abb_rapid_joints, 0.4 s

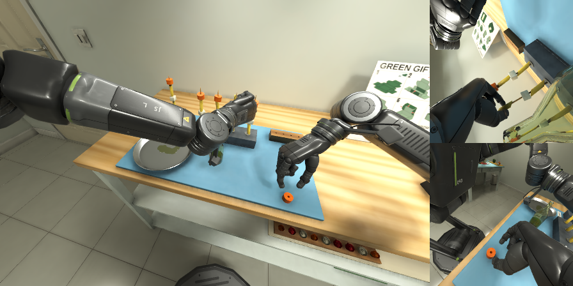R joints 76 74 -53 115 129 -88 -31, 330 -251 64, -37 6 -93, 13 99 1, 20, tips 15 23 125, 15 71 125, 6 44 74, -10 40 66, -21 39 59. L joints 130 6 -117 106 7 -49 37, 570 -145 174, 99 -5 -12, 5 100 0, 1, tips 15 -34 125, 16 -57 126, 6 -44 72, -9 -40 65, -22 -39 58. Torso joints 182. Base. Head -8 35. Camera 163 -15 406, 71 -11 -70, -14 -99 2
T_ROB_R: MoveAbsJ [75.7,73.6,-53.1,114.8,129.1,-88.2,-31.1], vmax, fine, tool0;
T_ROB_R: g_MoveTo 19.7;
T_ROB_R: Set_thumb [14.7,22.6,124.6];
T_ROB_R: Set_index [15.1,71.0,125.4];
T_ROB_R: Set_middle [6.1,43.7,73.9];
T_ROB_R: Set_ring [-9.5,40.1,65.6];
T_ROB_R: Set_little [-21.0,39.2,59.2];
T_ROB_L: MoveAbsJ [129.6,5.9,-117.2,106.0,7.0,-49.5,37.3], vmax, fine, tool0;
T_ROB_L: g_MoveTo 1.5;
T_ROB_L: Set_thumb [15.1,-33.8,124.6];
T_ROB_L: Set_index [15.9,-56.6,125.6];
T_ROB_L: Set_middle [5.8,-44.0,72.3];
T_ROB_L: Set_ring [-9.5,-40.0,65.0];
T_ROB_L: Set_little [-21.6,-39.0,58.4];
Set_torso [181.6];
Set_base [0.0,0.0,0.0];
Set_head [-7.9,35.0];

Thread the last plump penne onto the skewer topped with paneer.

T_ROB_R: MoveAbsJ [75.5,73.6,-53.2,114.8,129.0,-88.1,-31.2], vmax, fine, tool0;
T_ROB_R: g_MoveTo 19.6;
T_ROB_R: Set_thumb [14.7,21.9,124.6];
T_ROB_R: Set_index [15.0,70.4,125.4];
T_ROB_R: Set_middle [6.1,43.8,74.2];
T_ROB_R: Set_ring [-9.6,40.2,65.1];
T_ROB_R: Set_little [-20.8,39.3,59.2];
T_ROB_L: MoveAbsJ [130.7,5.7,-117.5,104.0,16.0,-42.7,37.4], vmax, fine, tool0;
T_ROB_L: g_MoveTo 0.0;
T_ROB_L: Set_thumb [15.3,-36.0,124.1];
T_ROB_L: Set_index [15.9,-54.2,124.8];
T_ROB_L: Set_middle [5.8,-43.8,72.0];
T_ROB_L: Set_ring [-9.5,-40.1,65.3];
T_ROB_L: Set_little [-21.5,-39.0,58.2];
Set_torso [182.6];
